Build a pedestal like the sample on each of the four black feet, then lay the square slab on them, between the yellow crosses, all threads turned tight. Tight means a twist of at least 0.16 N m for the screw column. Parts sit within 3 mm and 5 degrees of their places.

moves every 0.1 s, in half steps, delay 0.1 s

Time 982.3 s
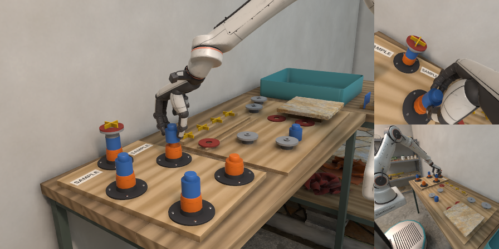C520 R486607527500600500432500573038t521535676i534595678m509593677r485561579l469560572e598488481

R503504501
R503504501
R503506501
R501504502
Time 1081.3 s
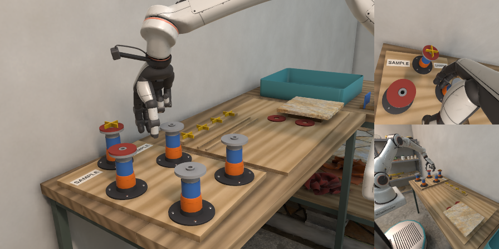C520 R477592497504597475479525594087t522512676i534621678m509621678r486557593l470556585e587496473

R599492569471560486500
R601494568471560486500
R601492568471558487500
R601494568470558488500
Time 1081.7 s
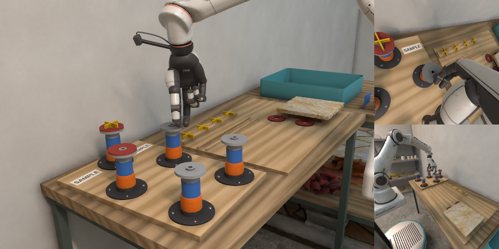C520 R498590510495589454524546586087t522512676i534621678m509621678r486557594l470556585e595491482

R601494568470558488500
R603494568471558490500
R601494564469558491500
R606496566468558494500
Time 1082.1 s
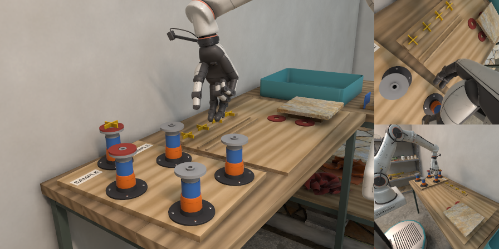C520 R518589524475577441559560554087t522512676i534621678m509621678r486557594l470556585e605486492

R605496564468558494500
R604496562468558494500
R602496561469556495500
R603496560468556498500
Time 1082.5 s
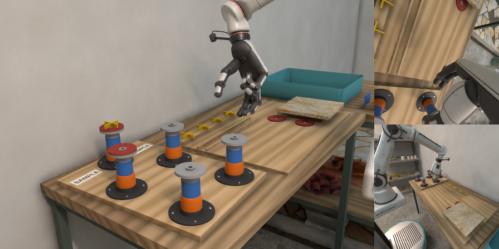C520 R539587537450564441575566508087t522512676i534621678m509621678r486557594l470556585e616484500

R605496560467558501500
R604496558468558503500
R601496555468556503500
R600496553469554504500
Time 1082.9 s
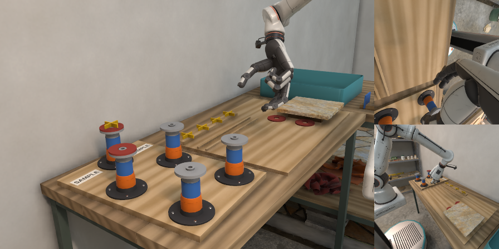C520 R560586551425549456565563459087t522512676i534621678m509621678r486557594l470556585e629483507

R599498551468554507500
R601498551467554510500
R596498551470552511500
R594496550470552512500
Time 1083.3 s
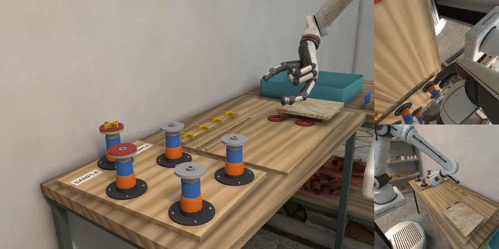C520 R581584564408534481535552422087t522512676i534621678m509621678r486557594l470556585e641484513

R595496549469552513500
R595498549470554515500
R591498549473552518500
R593496548472554520500
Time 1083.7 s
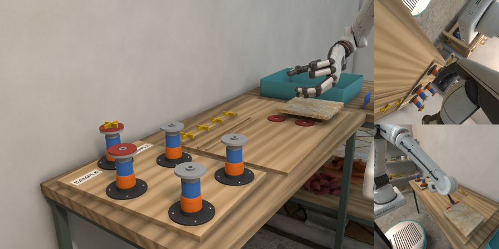C520 R602583577404522514494533406087t522512676i534621678m509621678r486557594l470556585e655487518

R588496548473552522500
R588496548476552523500
R586496547479552526500
R579496543481550525500
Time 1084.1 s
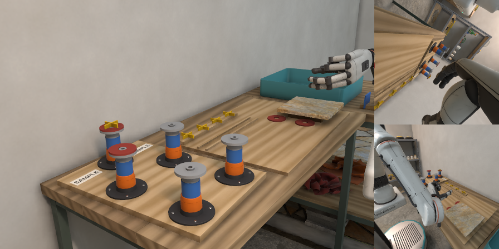C520 R622582589413511548453510412087t522512676i534621678m509621678r486557594l470556585e668491520

R548496525488530517500
R515498508
hold
hold
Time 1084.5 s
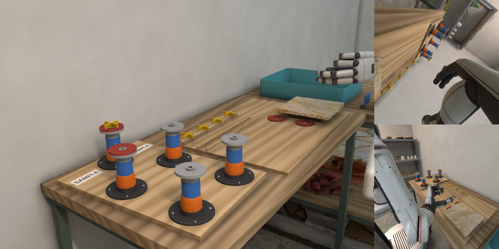C520 R629581594419508559441501419087t522512676i534621678m509621678r486557594l470556585e672493521

hold
hold
R496498496
R493500495
hold
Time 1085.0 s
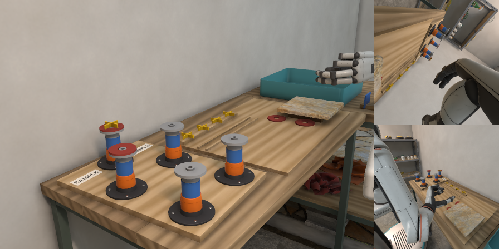C520 R628581593419508559441501419087t522512676i534621678m509621678r486557594l470556585e672492521

hold
hold
R498518496
R498538496
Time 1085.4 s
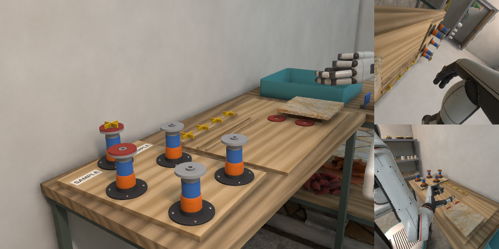C520 R628583593419508559441502419087t522512676i534621678m509621678r486557594l470556585e672493521

R499556498
R499568498
R499572498
R499568498499502498500
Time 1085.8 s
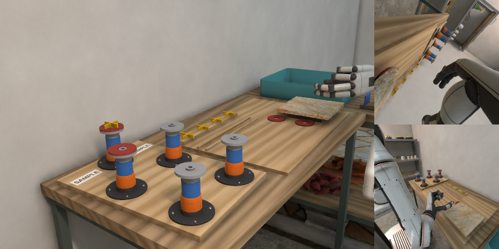C520 R628597593419507558442501419087t522512676i534621678m509621678r486557594l470556585e675501529

R499556498
R499540498
R499520498
hold
